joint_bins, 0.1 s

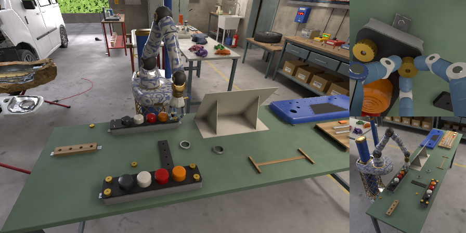R joints -28 27 -8 123 2 32 24, 408 116 68, -2 -6 -100, 100 -9 -1, 19, tips 0 -17 146, 15 9 145, -17 6 147. Torso joints 585. Base. Camera 1300 -69 700, -81 16 -57, 19 98 1

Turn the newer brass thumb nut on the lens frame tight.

120 129 118 127 138 130 162 7 128 129 128 129 127 128 128 128 128 128 128 128 128
